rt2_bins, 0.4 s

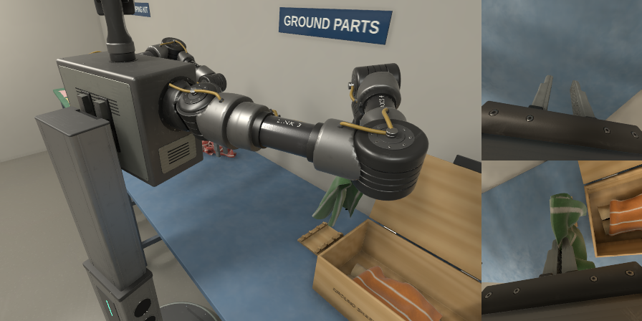R 374 -505 365, 27 19 -94, -25 -93 -26, 4. L 440 40 216, -4 -13 -99, 99 -11 -2, 31. Base. Camera -370 -711 803, 68 54 -49, 62 -79 -1

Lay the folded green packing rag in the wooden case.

0 117 99 128 123 130 129 255 128 128 128 128 128 128 183 128 128 128
